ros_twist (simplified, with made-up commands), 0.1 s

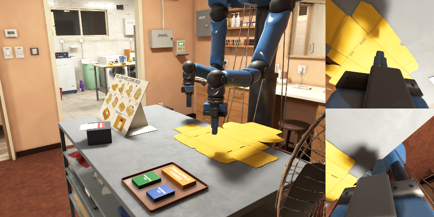R 393 -129 925, 0 0 -100, -57 -82 0, 0. L 590 285 926, 0 0 -100, 57 -82 0, 0. Base. Camera 1344 1033 1316, -53 -81 -26, -83 55 -3

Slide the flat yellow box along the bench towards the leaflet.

right_twist: {linear: {x: 0.000, y: 0.000, z: 0.000}, angular: {x: 0.00, y: 0.00, z: 0.00}}
right_gripper: {position: 0.000}
left_twist: {linear: {x: 0.000, y: 0.000, z: 0.000}, angular: {x: 0.00, y: 0.00, z: 0.00}}
left_gripper: {position: 0.000}
cmd_vel: {linear: {x: 0.033, y: 0.252}, angular: {z: -0.02}}
